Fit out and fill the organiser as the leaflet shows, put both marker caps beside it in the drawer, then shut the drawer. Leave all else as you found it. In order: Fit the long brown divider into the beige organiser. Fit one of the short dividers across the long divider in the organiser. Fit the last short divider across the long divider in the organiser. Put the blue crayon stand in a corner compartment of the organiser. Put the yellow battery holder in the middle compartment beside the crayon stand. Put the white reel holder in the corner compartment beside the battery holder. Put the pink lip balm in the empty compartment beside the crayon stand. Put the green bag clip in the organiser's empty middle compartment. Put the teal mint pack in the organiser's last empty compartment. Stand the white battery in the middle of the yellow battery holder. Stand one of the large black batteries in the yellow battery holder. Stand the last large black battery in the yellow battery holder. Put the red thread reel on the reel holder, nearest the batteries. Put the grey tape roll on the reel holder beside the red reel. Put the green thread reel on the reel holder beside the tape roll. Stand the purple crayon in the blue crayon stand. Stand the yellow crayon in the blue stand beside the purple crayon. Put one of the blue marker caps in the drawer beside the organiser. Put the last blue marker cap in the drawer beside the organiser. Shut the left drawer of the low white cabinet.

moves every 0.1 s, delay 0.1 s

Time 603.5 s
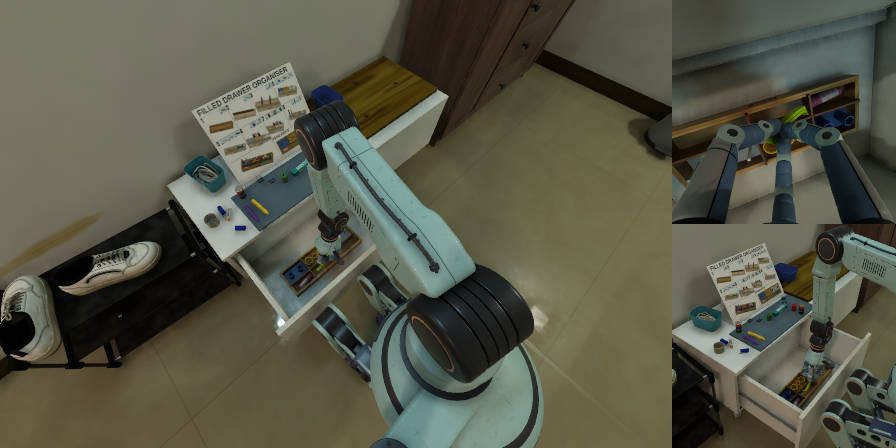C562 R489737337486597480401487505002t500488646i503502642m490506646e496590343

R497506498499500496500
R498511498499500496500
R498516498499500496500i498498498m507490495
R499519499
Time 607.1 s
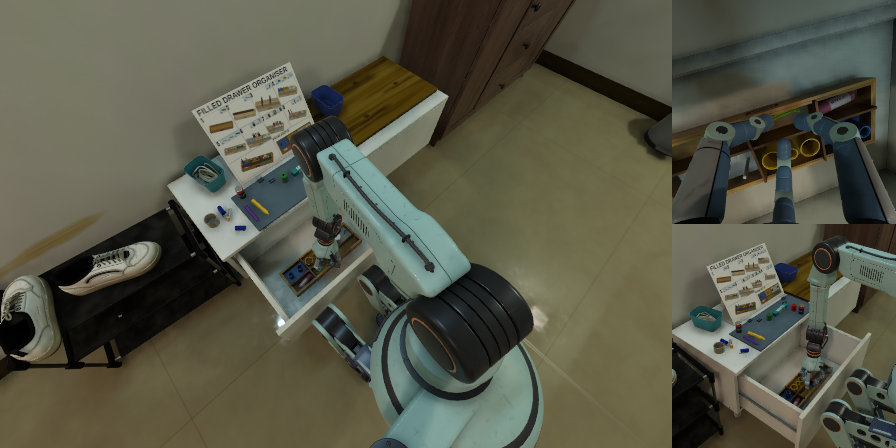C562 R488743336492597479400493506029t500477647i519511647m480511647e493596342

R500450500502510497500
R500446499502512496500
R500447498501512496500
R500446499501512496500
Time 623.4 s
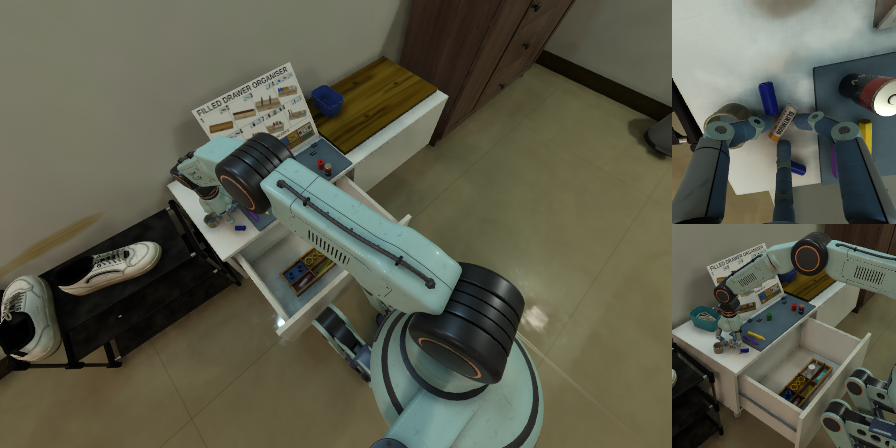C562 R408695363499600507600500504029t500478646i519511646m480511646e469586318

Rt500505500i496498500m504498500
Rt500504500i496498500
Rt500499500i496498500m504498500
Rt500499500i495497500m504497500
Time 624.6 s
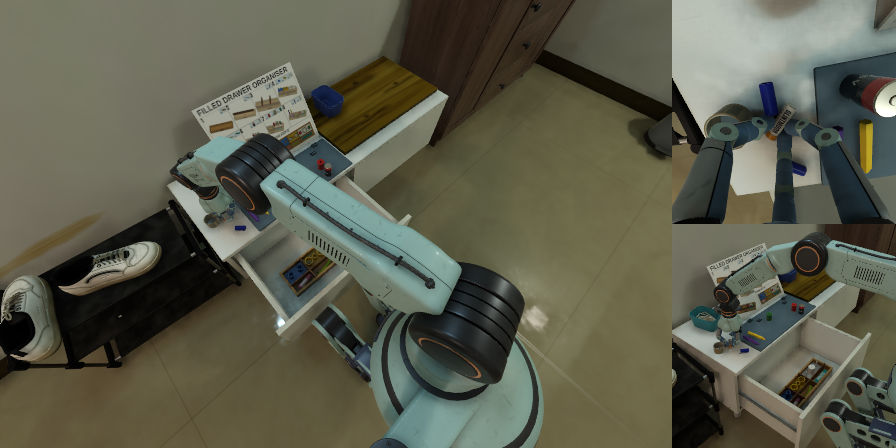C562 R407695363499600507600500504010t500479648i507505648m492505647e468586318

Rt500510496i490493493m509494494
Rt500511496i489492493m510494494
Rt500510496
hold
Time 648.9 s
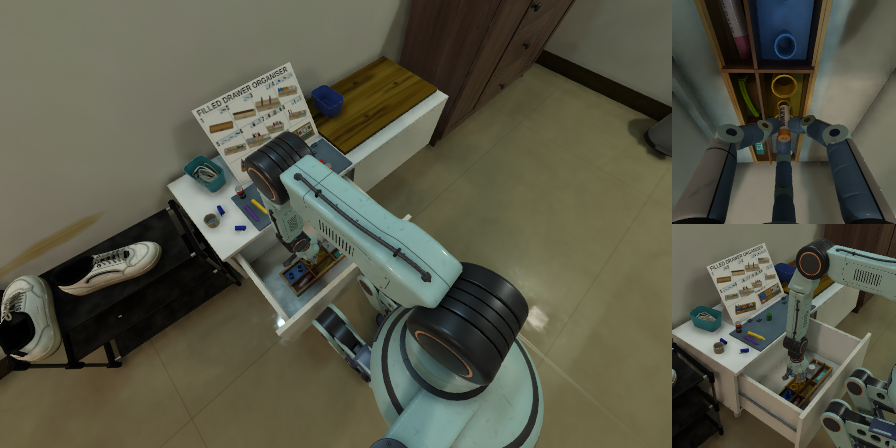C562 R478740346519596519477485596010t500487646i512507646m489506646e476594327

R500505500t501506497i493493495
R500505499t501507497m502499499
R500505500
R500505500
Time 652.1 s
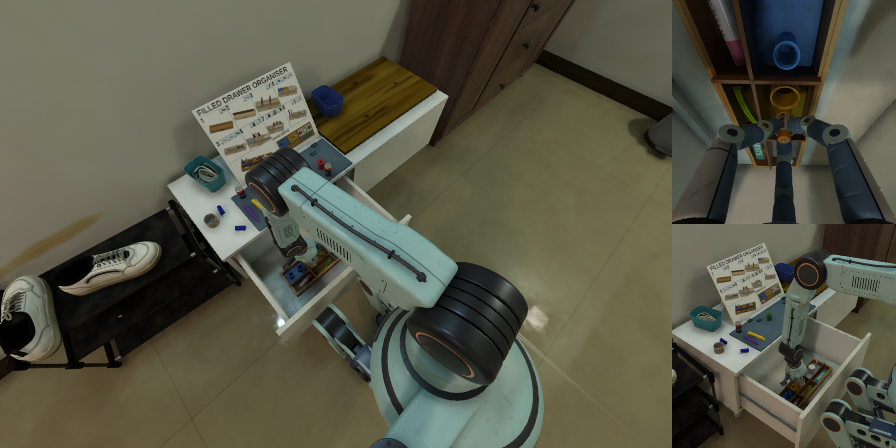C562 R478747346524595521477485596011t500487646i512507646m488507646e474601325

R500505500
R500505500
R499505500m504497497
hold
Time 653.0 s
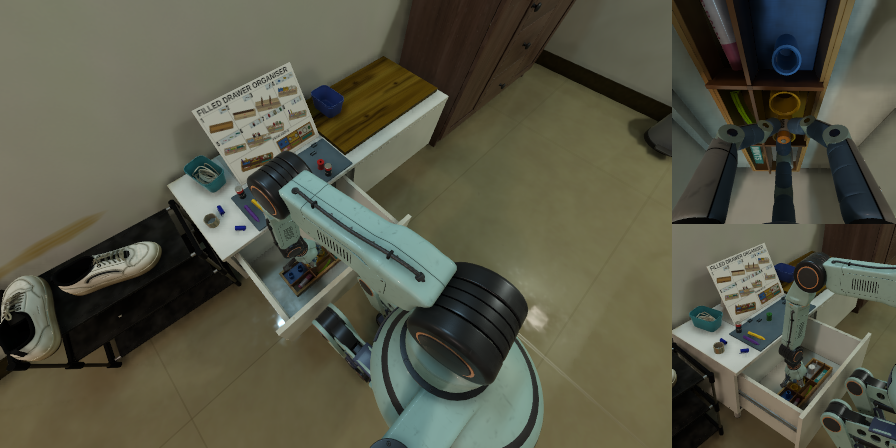C562 R478749346524595521477485596010t500487646i511507645m488506646e474604325

hold
R500501500t501509495i494493496m507496496
R500502500i495493497m506496497
R500503500
Ri494492497m507495496
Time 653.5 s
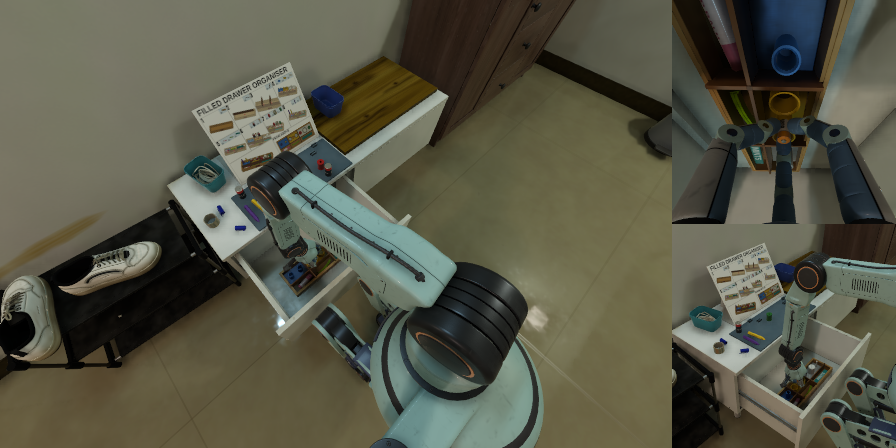C562 R478749346524595521477485596010t500487646i511506645m489506646e474604325

R500500500
R500501500
hold
hold
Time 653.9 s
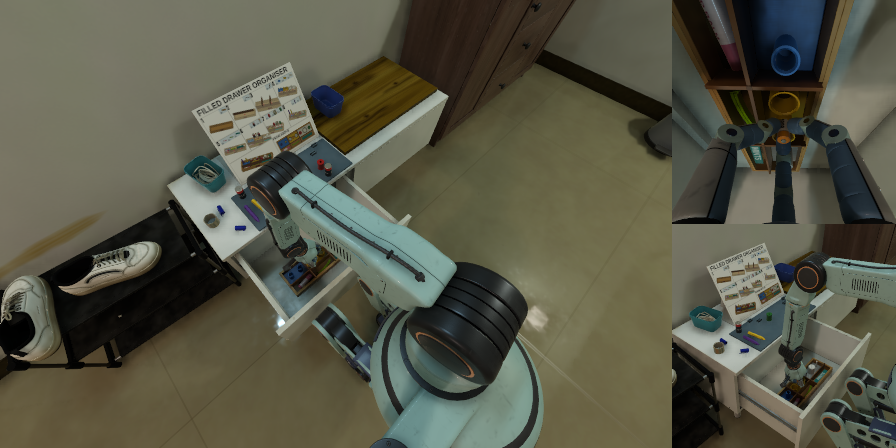C562 R478749346524595521477485596010t500487646i511506645m488506646e474604325

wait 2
Rt500508496i496494497m506497496
R501501500t500503499i498497499m503499499
Rt500499500i501500500m499500500
Rt500497500i502501500m498501500
Ri502501500m498501500
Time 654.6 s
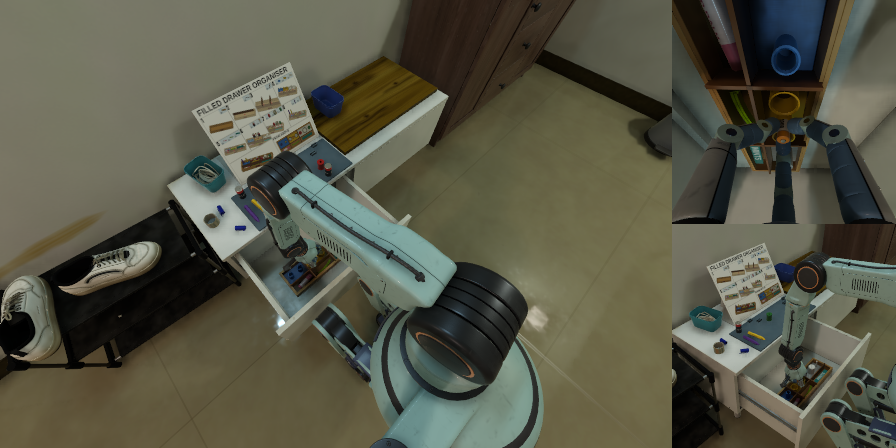C562 R478749346524595521477485596011t500486646i511506645m488506646e474604325

hold
Ri502501501m499501500
Ri503501501
Ri503502501
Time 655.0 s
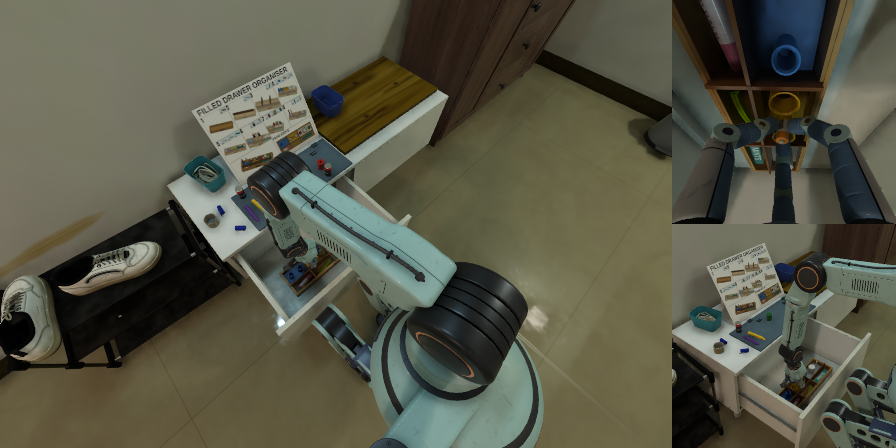C562 R478749346524595521477485596015t500484646i511507645m486507646e474604325

R500498500t500492500i511506502m493505500
R500490500t500490500i511506501m491506500
R500480500t500491501
R500466500499500502500
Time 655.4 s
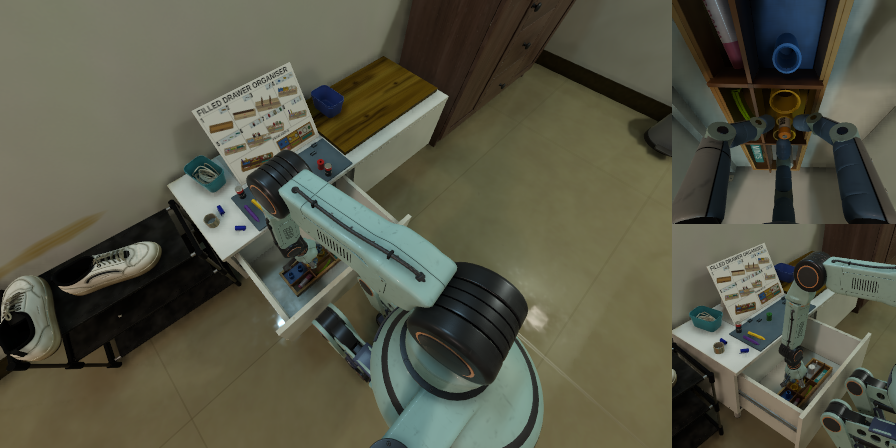C562 R478747346524595521477485596029t500477646i520511646m480511646e474602325

R500454500498500503500t500498500
R501448500497500503500
R501447500497500504500
R501447500497500504500
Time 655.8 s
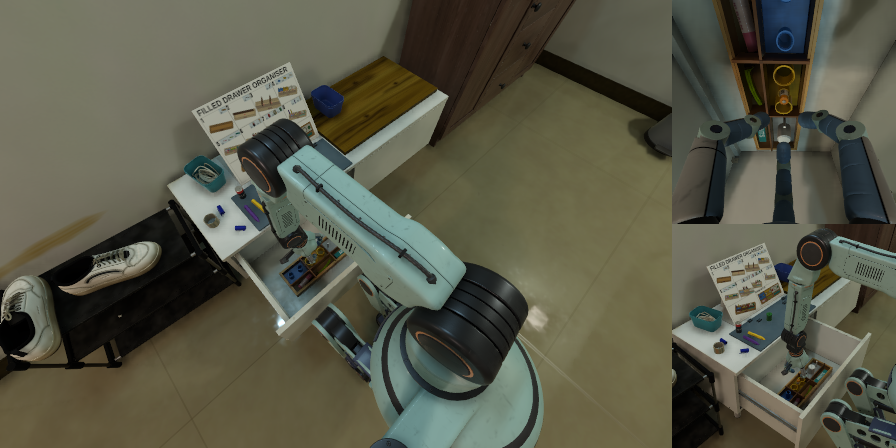C562 R478729346520596519477486596039t500473647i524513646m476513646e476583326

R501447500497500503500
R500447501497500503500
R498448502497500504500
R492449505496500504500
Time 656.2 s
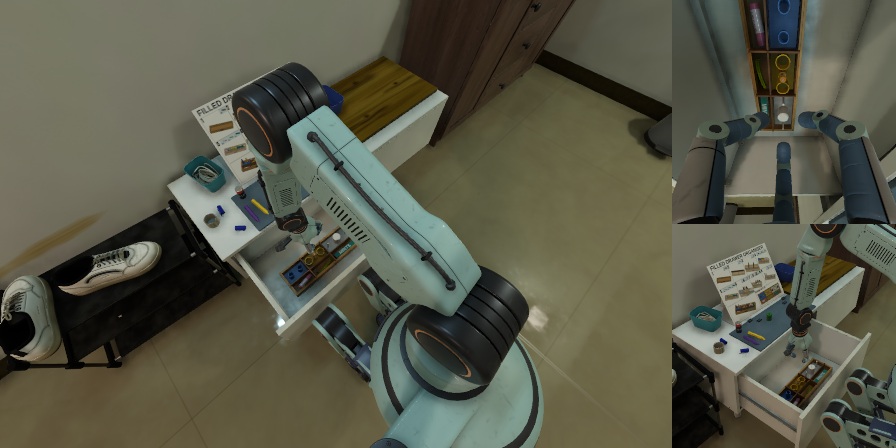C562 R478706346514598515477488597039t500472646i524514646m476513646e483559324

R484454510496500504500
R474460516496500505500
R466468520496500505500
R460478523496500505500
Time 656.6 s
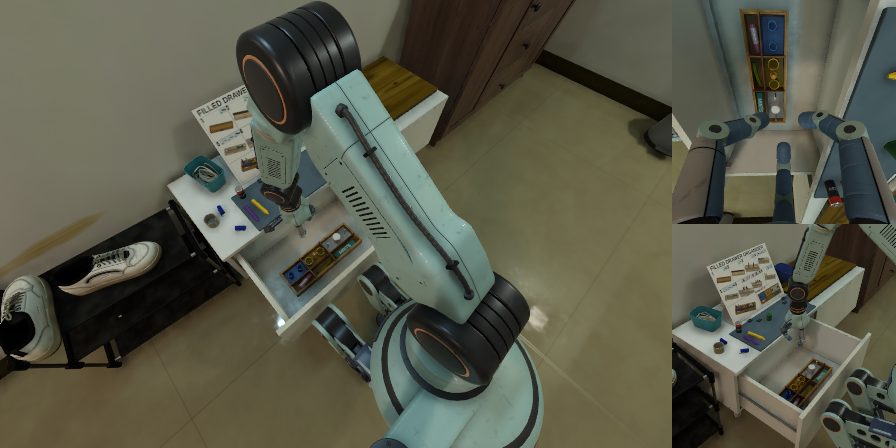C562 R470685350507599510478491597039t500472646i524514646m476513646e491543319

R457485525496499505500
R456492526497499505500
R455496527497500505500
R455499527497500504500
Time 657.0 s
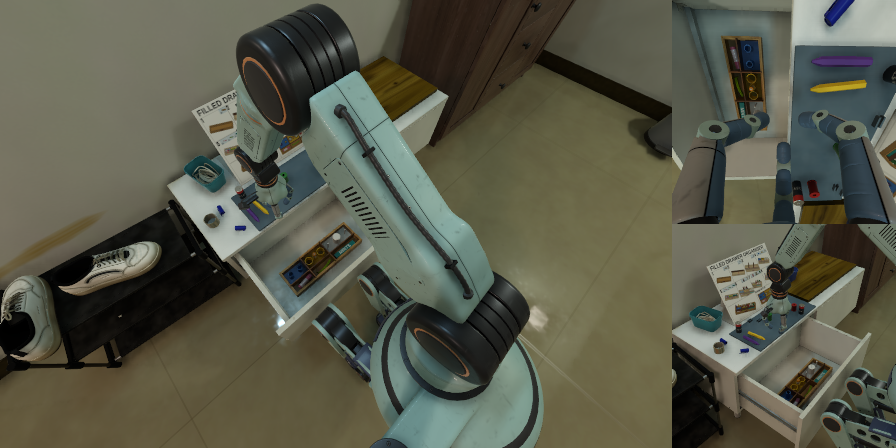C562 R452677361500600505478495597039t500472646i524514646m476513646e489546320

R456500526498500504500
R456501526498500505500
R458502525498500505500
R460502525498500504500
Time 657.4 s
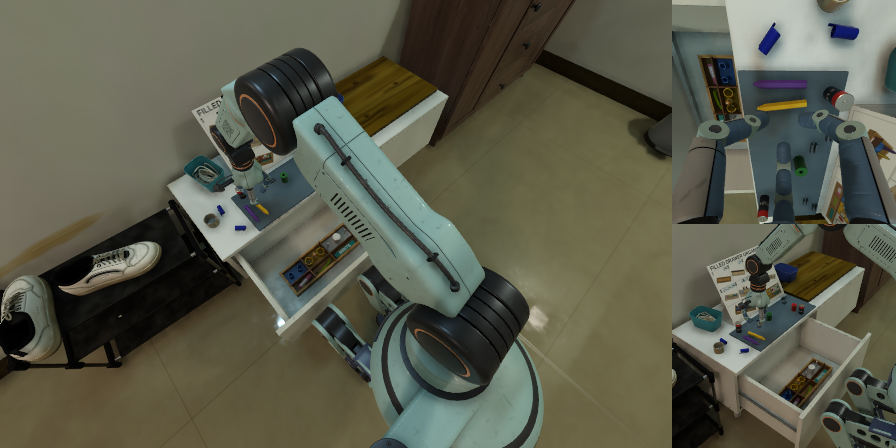C562 R432677372494600500478498598039t500472646i524514646m476513646e484560325

R464503522498500504500
R474505516
R484505510500500502500
hold
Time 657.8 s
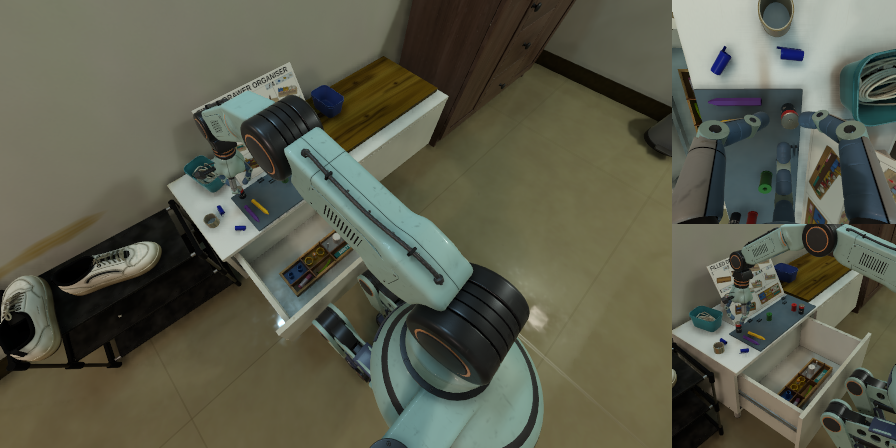C562 R417678381490599497478501598039t500472646i524514646m476513646e479578328

hold
R500500500
hold
hold
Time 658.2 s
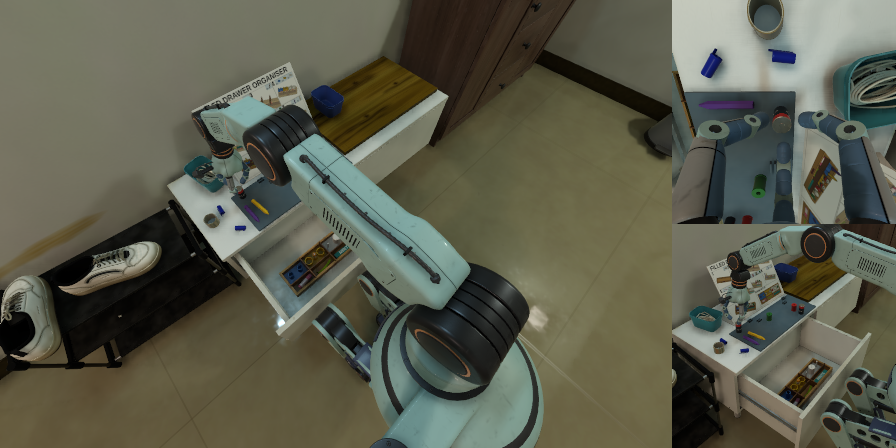C562 R415679382488599497478500598039t500472646i524514646m476513646e479581328

R503507501
R505514501
R504517501
R501514501
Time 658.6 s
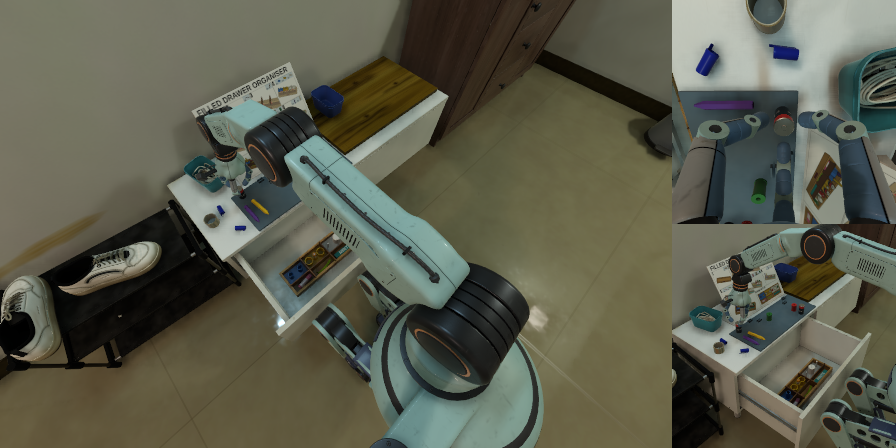C562 R416683383488599497478500598039t500472646i524514646m476513646e479582329

R500509500
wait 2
R500500500
Rt500505500i496498500m504498500
R500501500
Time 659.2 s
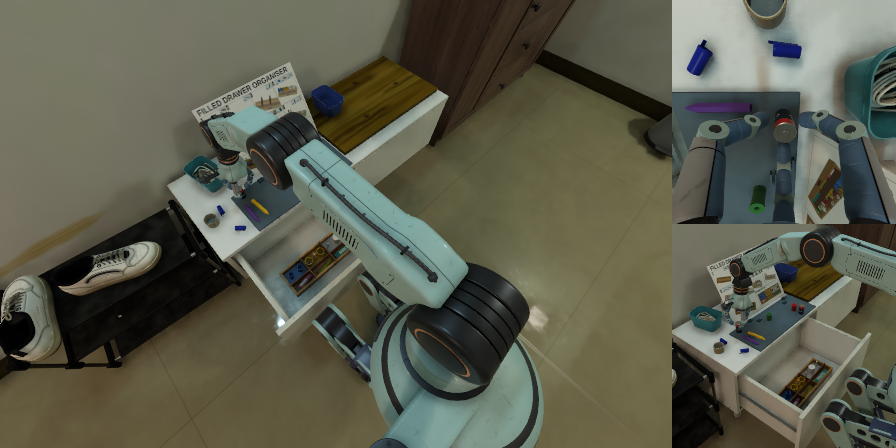C562 R416686383488599497478500598039t500472646i524514646m476513646e479585329

Rt500505500
R500501500t500505500i496498500m504498500
Rt500504500m504498500
Rt500504500i496498500m504498500
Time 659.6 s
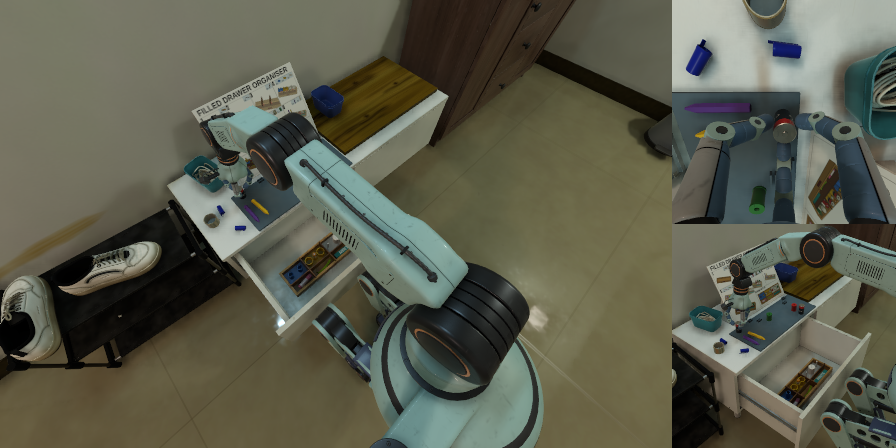C562 R416686383488599497478500598028t500479646i520511646m480511646e479586329

Rt500505500i496498500m504498500
Rt500502499i498499499m502499499
Rt500505498i494496497m506496497
Rt500508496i489493494m511494494
Rt500509496i488493494m512493494
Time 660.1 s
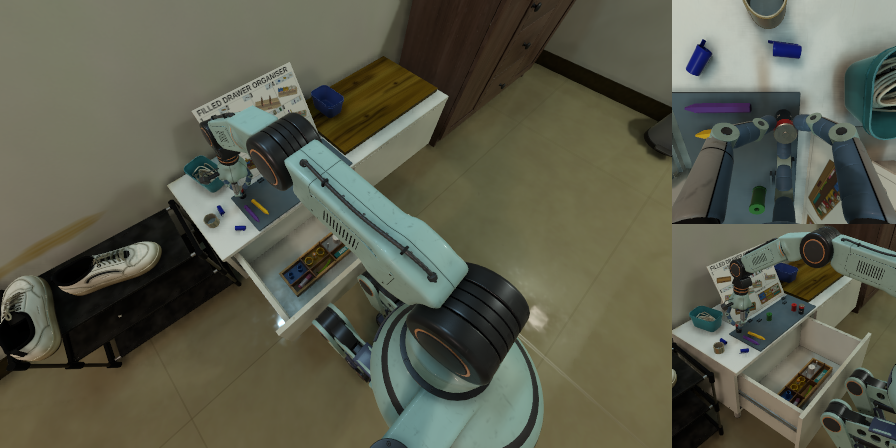C562 R416687383488599497478500598023t500482647i517510646m483510646e479586329

hold
hold
R500492500
R502483499500499500500
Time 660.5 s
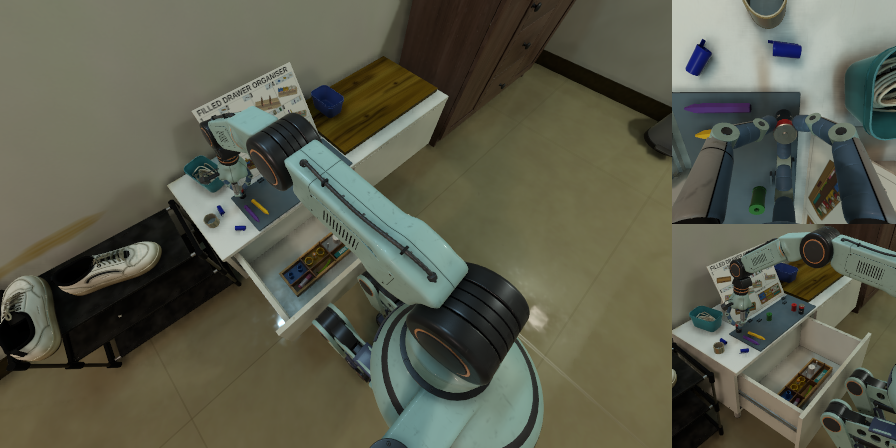C562 R416687383488599497478500598021t500482646i517510646m484509646e479586329

R513479491500494500500
R526481481500490500500
R536486473501488500500
R541493470500487499500
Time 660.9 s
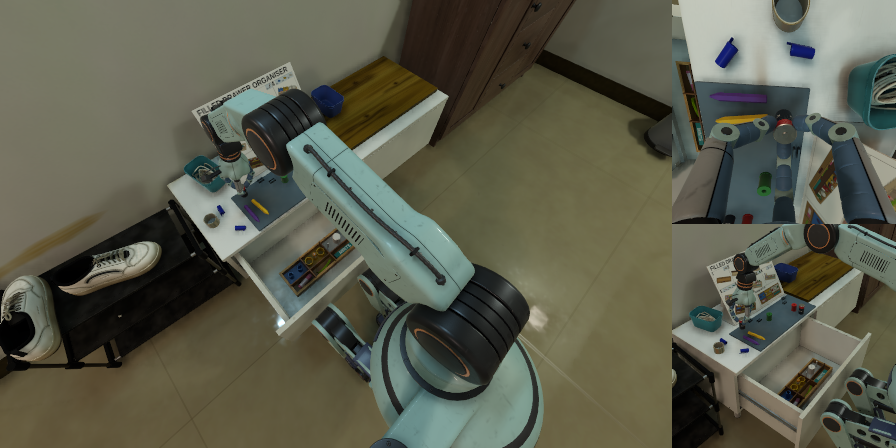C562 R422679378488599497470500595021t500482646i517510646m484509646e481571328

R544497468500487499500
R544499467500487499500
R544501467499487499500
R544502468499487499500
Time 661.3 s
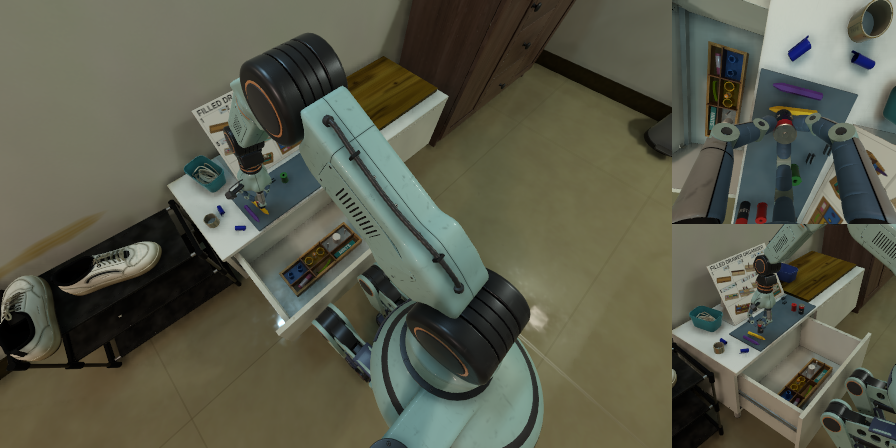C562 R441677365489599496452498588021t500482646i517510646m484509646e488552324

R543506468499486499500
R542511468499486499500
R540520471499485499500
R536528475499483499500
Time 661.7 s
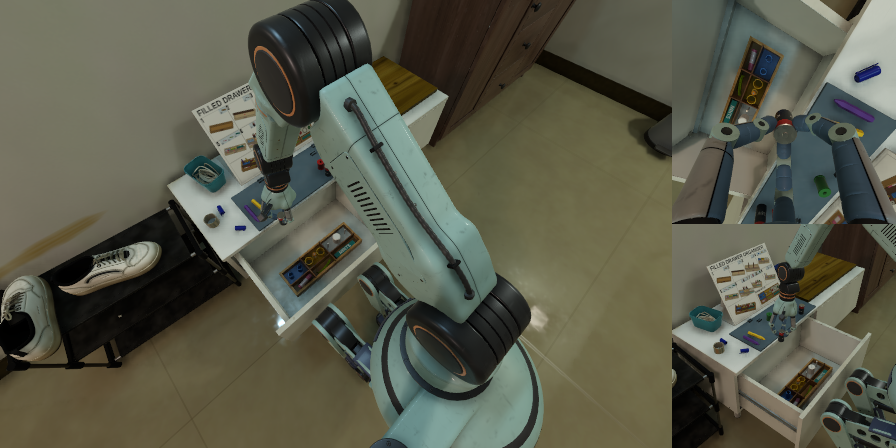C562 R460680350491599493435499576021t500482646i517510646m484509646e494543321

R527539480500483499500
R517547487500484500500
R509551494499486500500
R503553498499487500500
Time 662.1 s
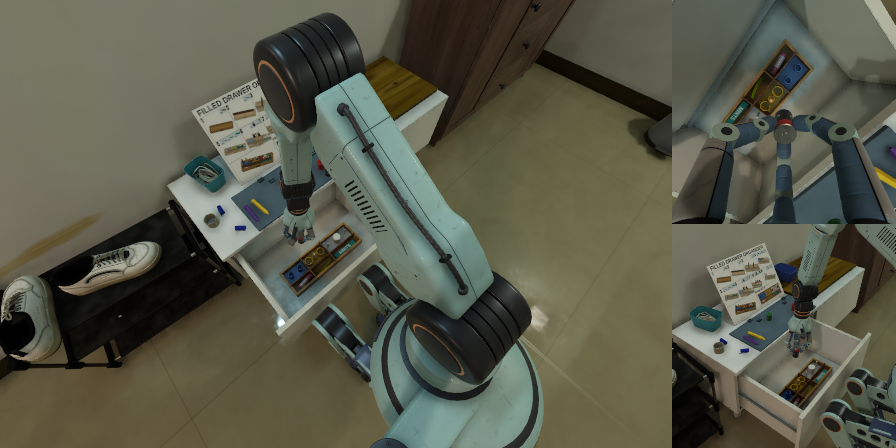C562 R472696342493599491418500558021t500482646i517510646m484509646e491551326

R500555500500488500500
R500554500500488501500
R500553500500488501500
R499549501500489501500
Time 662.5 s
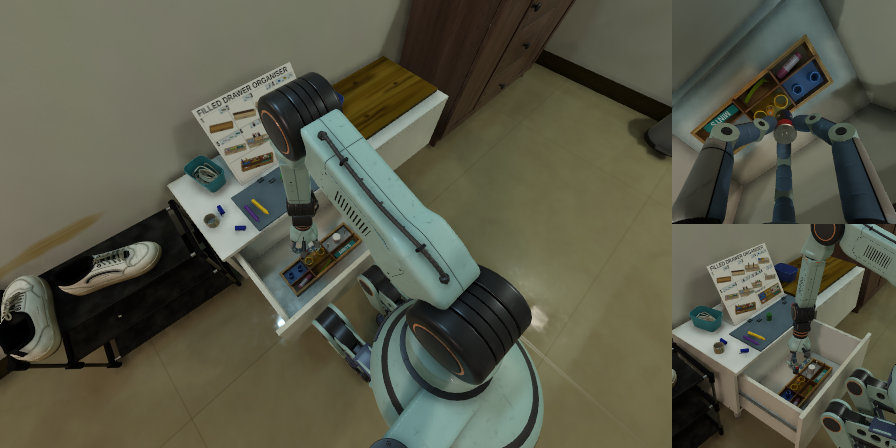C562 R473720341495599488409501541021t500482646i517510646m484509646e486573333

R499537500500493500500
R499524500
R499511501501499501500
hold
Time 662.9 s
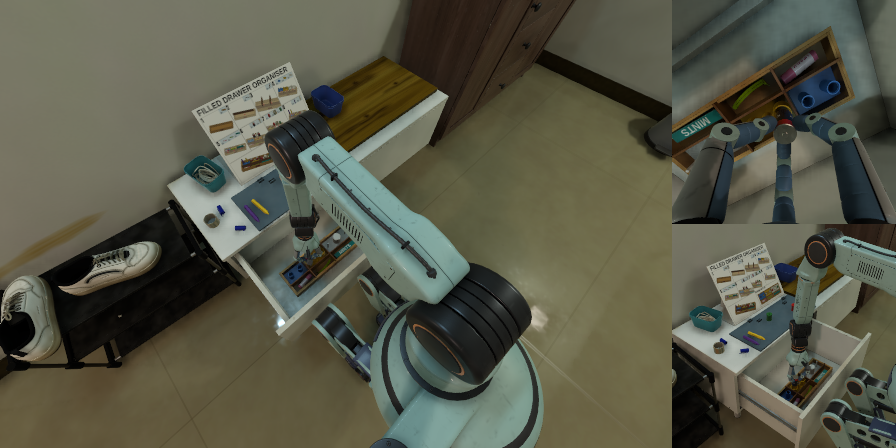C562 R473737341497599487405501531021t500482646i517510646m484509646e484590335

hold
hold
hold
R500501500
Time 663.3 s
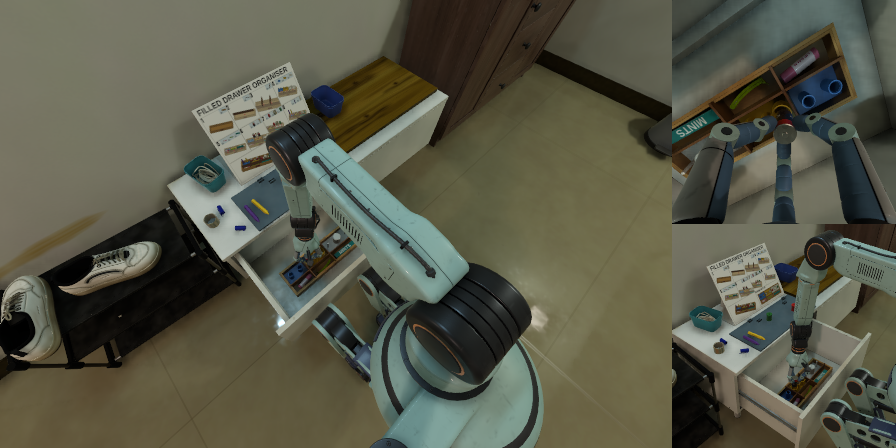C562 R473738341496599488405500530021t500482646i517510646m484509646e484591335

R500502501500500499500
R500502501
R500502501501500499500
R500503501501501499500
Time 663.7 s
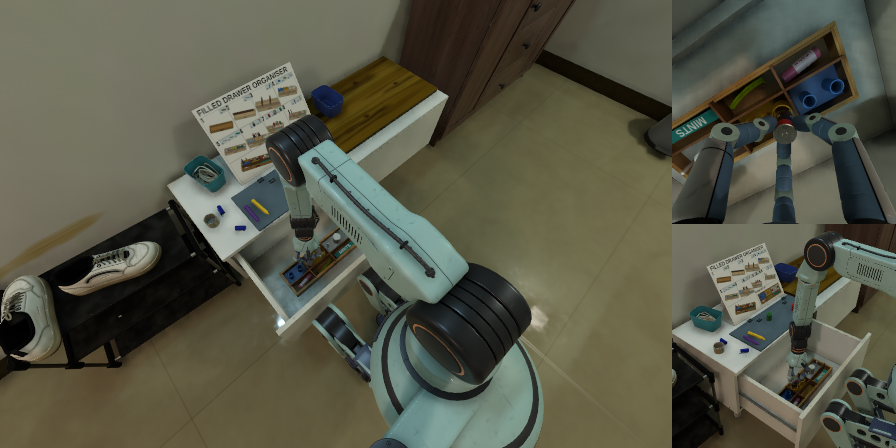C562 R473739341497599488405501530021t500482646i517510646m484509646e484591335

R500505500
R500505499500500499500
R500505499
R500505500
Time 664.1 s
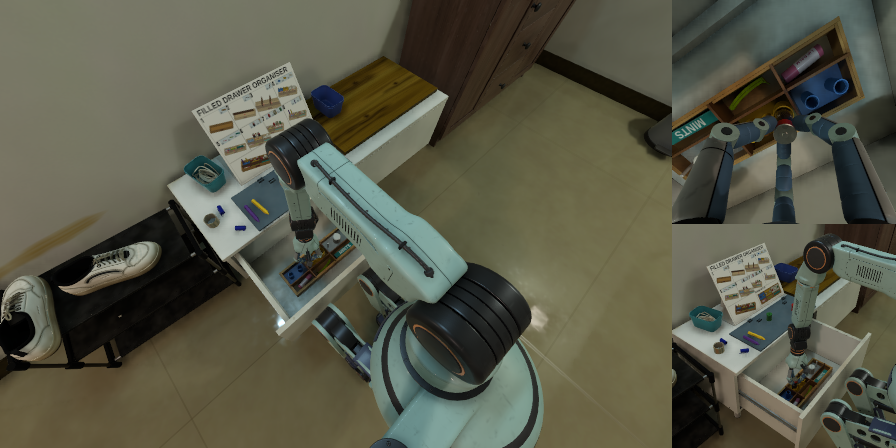C562 R473741341498599489405502531021t500482646i517510646m484509646e484593335

R500505501
R500505500
R500505500
R500505500
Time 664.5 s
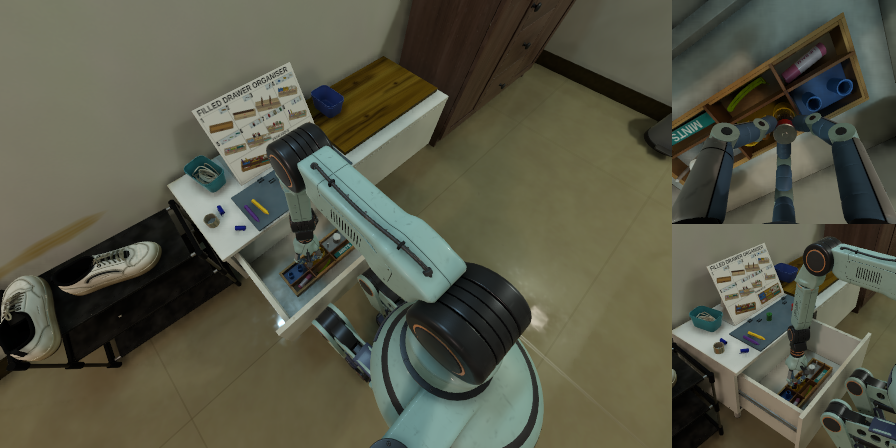C562 R473743341498599489405502531021t500482646i517510646m484509646e484595335

R500505500
R500505500
R500505500
R500506500t500509496i490494495m510493495
